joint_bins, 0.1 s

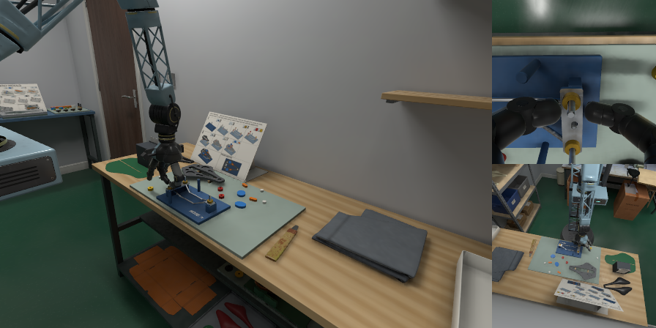R joints 4 41 4 127 -11 13 -69, 561 -4 73, 0 0 -100, 19 98 0, 22, tips 0 -25 158, 30 109 168, 0 21 160, -30 109 169. Torso joints 583. Base. Camera -36 -726 514, 79 50 -36, 55 -84 4

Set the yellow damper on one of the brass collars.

123 123 128 128 132 133 134 57 128 129 128 128 132 125 128 128 128 128 131 125 128 128 128 128
